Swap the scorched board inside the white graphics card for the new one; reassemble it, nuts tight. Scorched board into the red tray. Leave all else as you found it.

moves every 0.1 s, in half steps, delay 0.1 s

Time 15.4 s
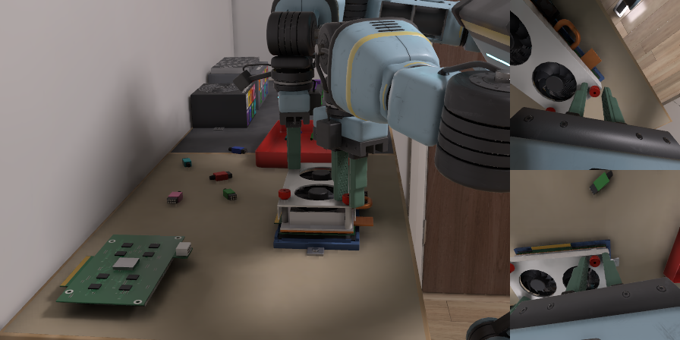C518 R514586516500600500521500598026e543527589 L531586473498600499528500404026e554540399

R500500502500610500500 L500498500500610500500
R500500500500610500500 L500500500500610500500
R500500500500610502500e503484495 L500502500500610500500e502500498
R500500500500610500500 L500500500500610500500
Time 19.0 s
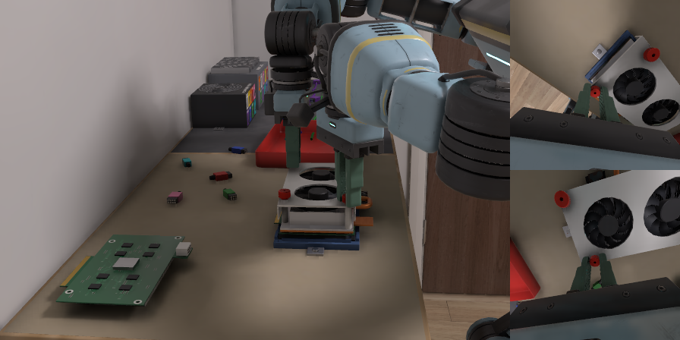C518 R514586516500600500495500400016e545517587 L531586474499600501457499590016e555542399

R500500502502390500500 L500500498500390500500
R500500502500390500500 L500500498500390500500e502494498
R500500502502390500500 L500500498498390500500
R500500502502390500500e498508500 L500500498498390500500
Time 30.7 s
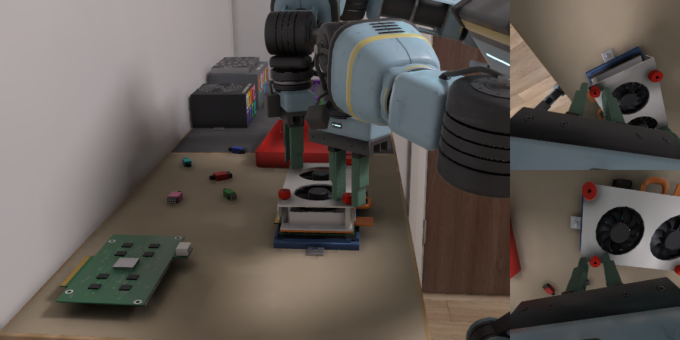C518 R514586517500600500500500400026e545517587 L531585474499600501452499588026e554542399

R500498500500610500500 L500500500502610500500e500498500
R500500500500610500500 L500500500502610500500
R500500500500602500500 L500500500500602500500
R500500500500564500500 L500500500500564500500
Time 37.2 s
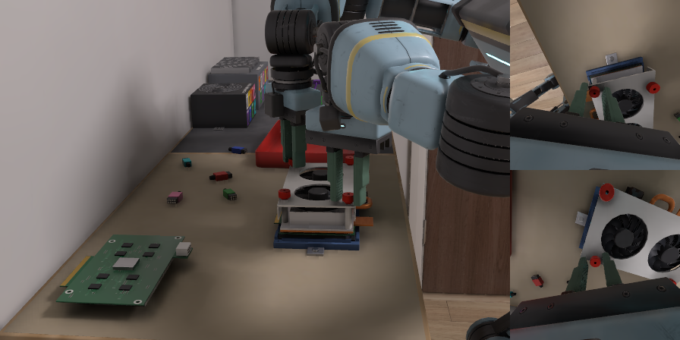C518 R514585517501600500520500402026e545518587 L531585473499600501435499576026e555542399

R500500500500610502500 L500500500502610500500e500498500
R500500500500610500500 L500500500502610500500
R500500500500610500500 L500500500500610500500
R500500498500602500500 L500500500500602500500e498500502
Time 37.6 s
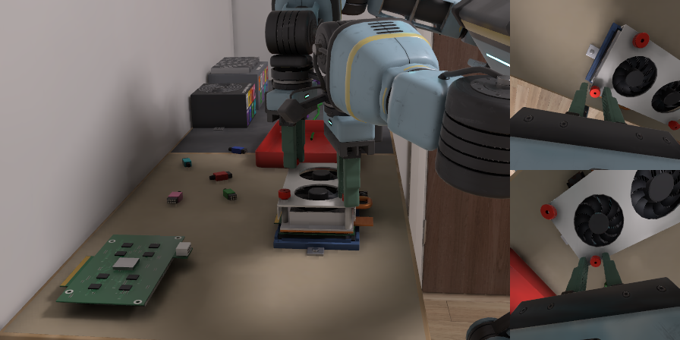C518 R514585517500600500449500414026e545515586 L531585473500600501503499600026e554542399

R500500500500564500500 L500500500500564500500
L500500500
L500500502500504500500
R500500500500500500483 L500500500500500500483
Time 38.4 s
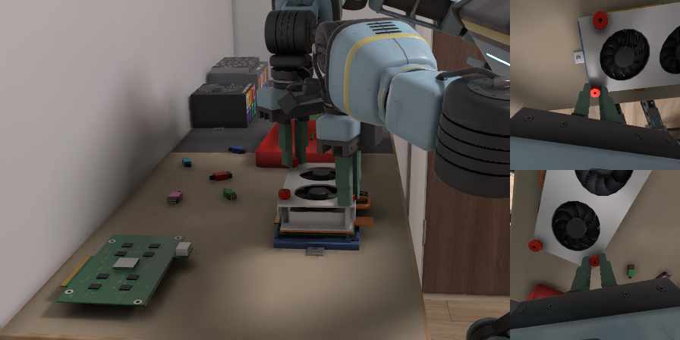C518 R514585517500600500415500448016e546513585 L531585473500600500550500587016e554542400

R500500500500452500500 L500500500500454500500
R500500500500412500500 L500500500500412500500
R500500500500394500500 L500500500500394500500e503496495
R500500500500390500500 L500500500500390500500
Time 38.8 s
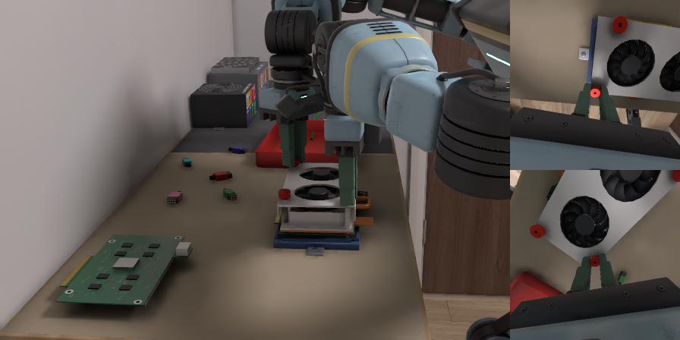C518 R514585517500600500446500416016e545516586 L531585474500600501507499600016e554542399

R500500500500390500500 L500500500500390500500
R500500500502390500500e498510502 L500500500500390500500
R500500500502390500500 L500500500498390500500
R500500500502390500500 L500500500498390500500e500492500
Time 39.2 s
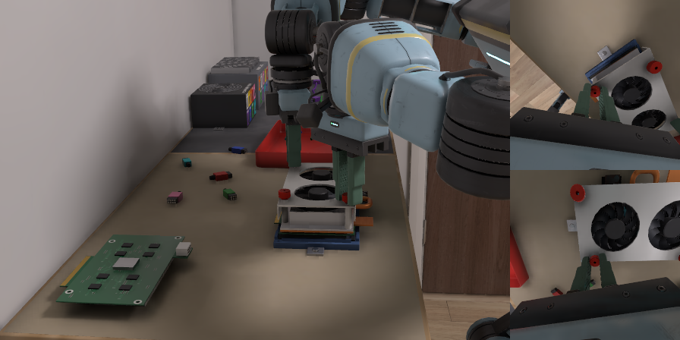C518 R514585516500600500526500403016e544519587 L531585474499600502431498572016e555542399

R500500502500390500500 L500500500500390500500
R500500502500390500500 L500500500500390500500
R500500502502390500500 L500500500500390500500
R500500502502390500500 L500500500500390500500e500494500
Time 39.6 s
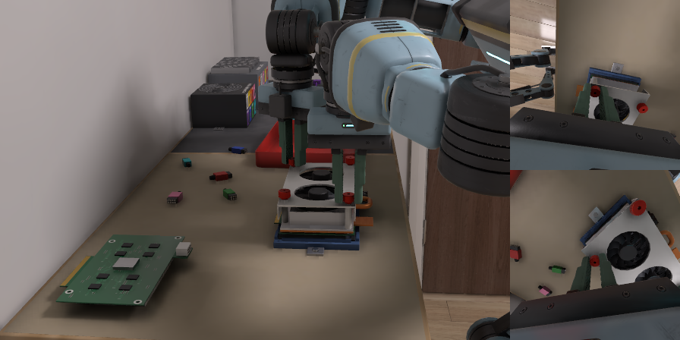C518 R514585516500600500584500446016e544522588 L531585474498600501400498508016e555542399

R500500502502392500500 L500500500500390498500
R500500502502390500500 L500500500500390500500
R500500502502390500500e498506500 L500500498498390500500e498502500
R500500502502390500500 L500500498500390498500e498494502
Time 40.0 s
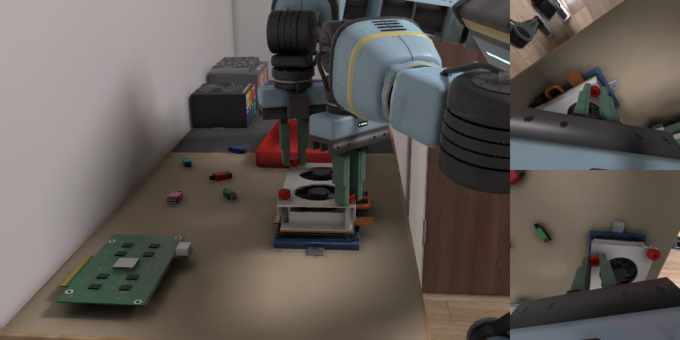C518 R514585516500600500593500536016e543525588 L531585474497600501435499424016e555541399

R498500500502390500500 L500500498500390500500
R498500500502390500500 L500500498498390500500
R498500500502390500500 L500500500498390500500
R500500500502390500500 L500500500500390500500e500494500
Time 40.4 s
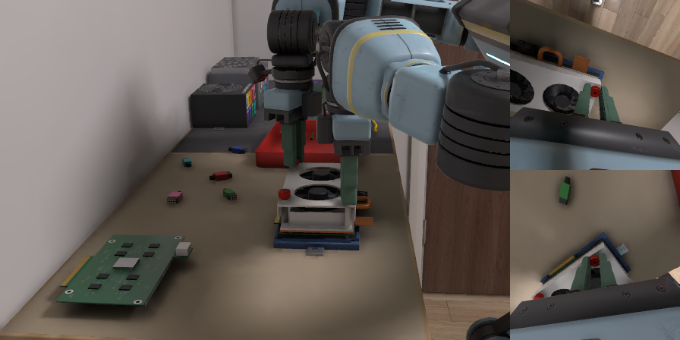C518 R514585516499600500545500589016e543527589 L531585474498600500503500400016e554541399

R500500500500390500500 L500500500500390500500
R500502500500390500500 L500500500500390500500
R500502500500390500500e500500502 L500500500500390500500
R500500500502398500500 L500500500500398500500
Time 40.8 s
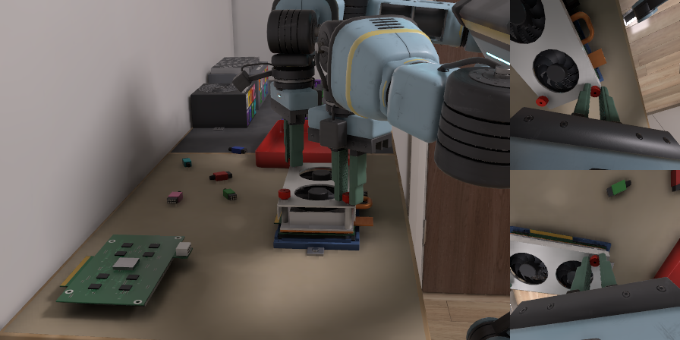C518 R514585517499600499464500593016e543530589 L531585473499600499576500435016e554540400

R500498500502436500500 L500498500500436500500
R500496500 L500496500
hold
L500498500500500500500
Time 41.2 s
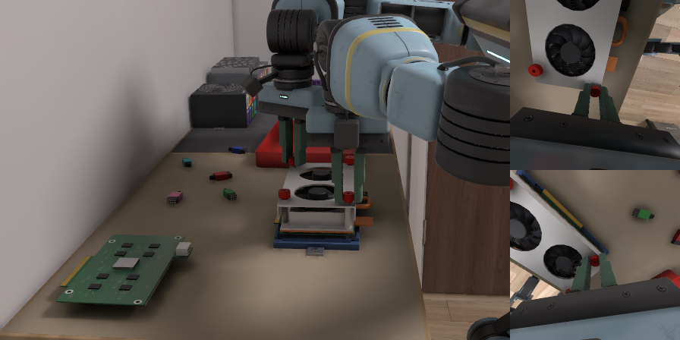C518 R514585517500600500424500565016e543529589 L531585473499600499598501479016e554539400

hold
hold
R500492498 L500492500
R500482500500506500500 L498484500500506500500
R504476512500540500500 L482476501500534500500
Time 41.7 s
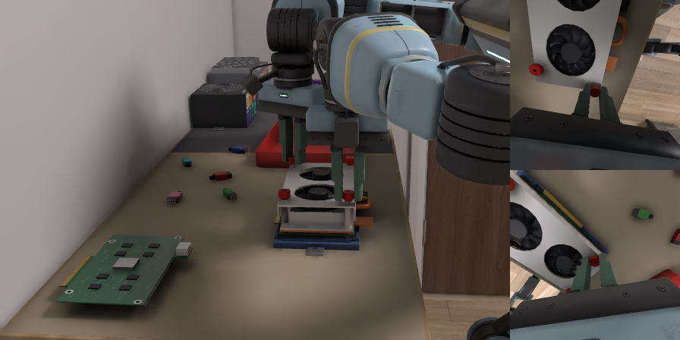C518 R514583516499600500425500566016e543528589 L531583473499600499598501479016e554539400

R508476525500578500500 L460474502500564500500
R511484545498596500500 L434482506500578500500e483488523
R515494560498596500500 L416496504500580500500e477492534
R518500570500598498500e522488568 L404500506500580500500e475500538
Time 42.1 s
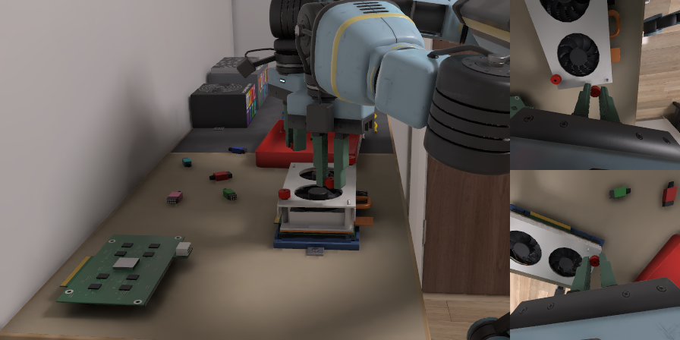C518 R516579522499600500464500593016e544526594 L523579474499600499582500443016e552537403

R520508570500598498500e523490563 L400500505500582502500e472500546
R517528558500598500500e518504554 L402506504502582502500e474500546
R510550541500598500500e516514540 L408518503502580500500e477504548
R505560521500598500500e505520518 L434546504500580502500e481518537
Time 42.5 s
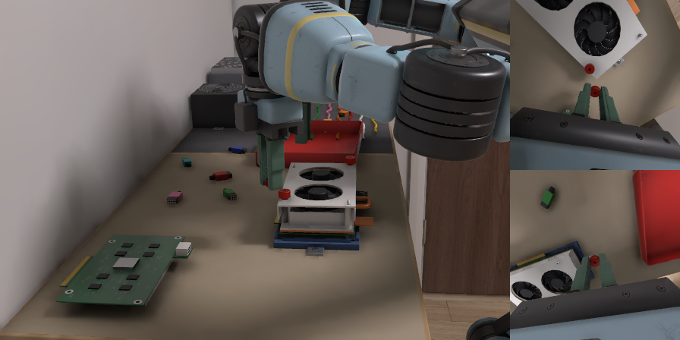C518 R520583537499600500545500589016e549526610 L499580476499600499526500404016e545537415

R501562506500598500500e499522504 L462570502500580502500e492532517
R500554500500596500500e496520499 L486576500500580502500e499534504
R500546498498596500500e496516499 L498568500500580500500e502530500
R500536500498598502500 L502554500500580500500e500522500
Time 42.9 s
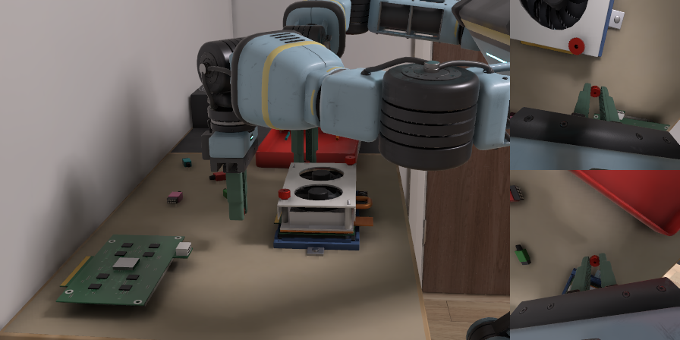C518 R520596539500600500594500535016e549530610 L491594476499600500466499406016e544544418

R500528500500592500500 L500540500500576500500
R500518498500556500500 L500526500500546500500
R500512500500520500517 L500514500500516500517
hold
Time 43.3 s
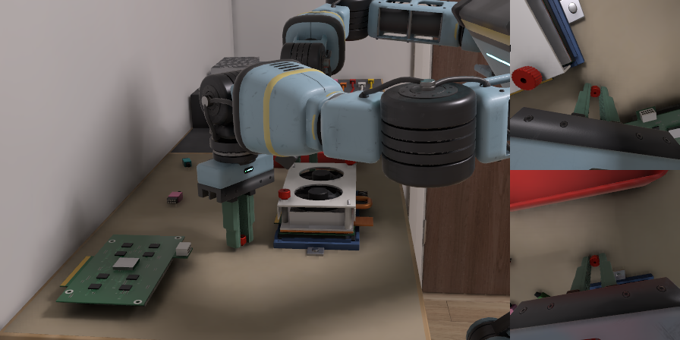C518 R520602539500600500598500483017e548532610 L491602476499600500429499429017e544546418

hold
hold
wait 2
R500478500 L500478500
R500458500500506500500 L500460500500506500500
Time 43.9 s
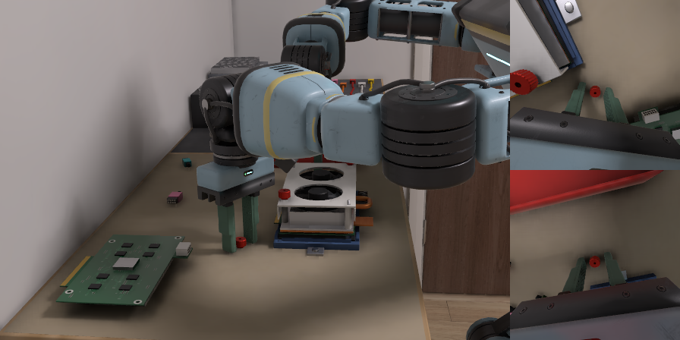C518 R520602539500600500598500482033e549532610 L491602476499600500429499429033e544546418

R500454500500534502500 L500456500500542500500
R500460500500566500500 L500464500500582500500
R500456500500582500500e506468499 L500464500500598500500e500478500
R500448498500584500500e508460499 L500460500500600500500e500472500
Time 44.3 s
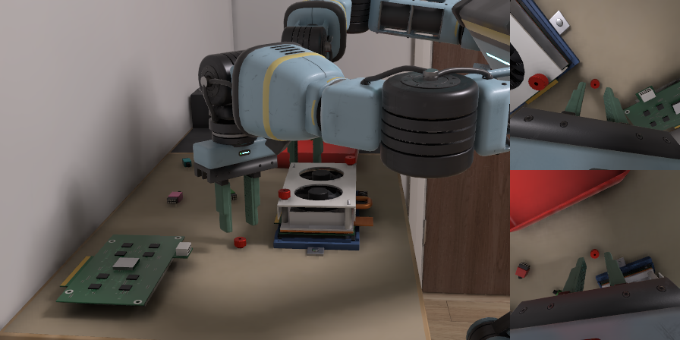C518 R520592539500600500587500450033e550526610 L491593476499600500407499464033e544542418

R507440493500582500500e508458497 L502452500500600500500e498472502
R514440484500584500500 L506448501500602500500e498474502
R524454468500584500500 L515450506500602500500e502476498
R536472456500584500500 L528458510500602500500e503484493
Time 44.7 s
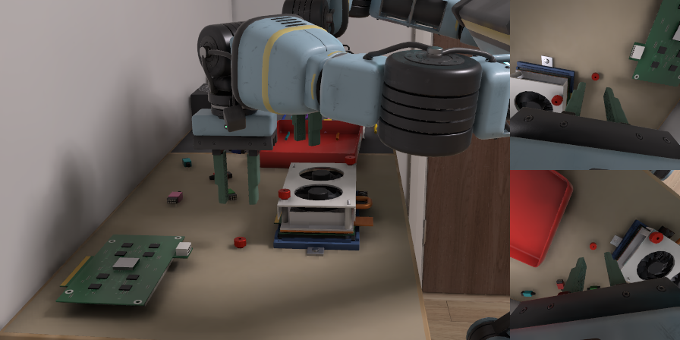C518 R522580537500600500547500412033e551519609 L492583476498600499405499530033e544537418

R539486452500584500500 L536472513500600500500e505486491
R541496452500584500500 L542486512500600498500
R536500456500584502500 L540494512500602500500
R533504461500584500500 L538502513500602500500
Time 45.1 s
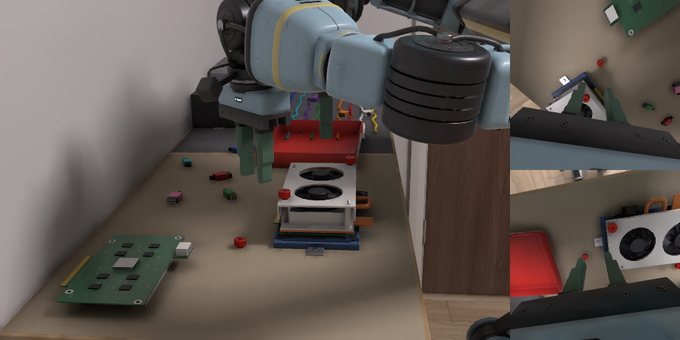C518 R531576526500600500477500403033e550511600 L501577479499600499461500592033e545535415

R527500466498584500500 L532500512500600500500e503498493
R524500472498584500500 L526502510500600498500
R519508479500584500500 L519508507500602498500
R510512486500578500500e505480481 L513512504502594500500
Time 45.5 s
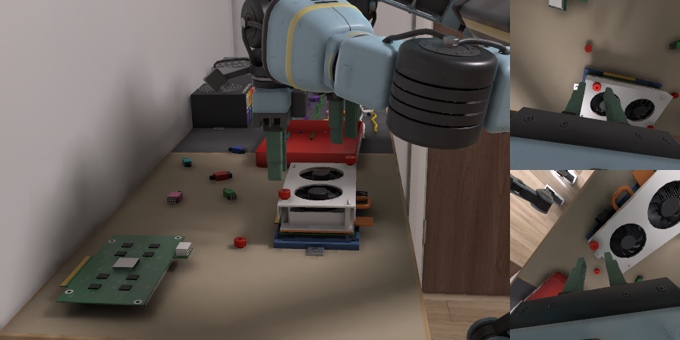C518 R537577519500600500424500436033e550506593 L507577481499600499537501593033e546536414

R505508493500548500500 L504508501502558500500
hold
R500500500498502500500
L500500500
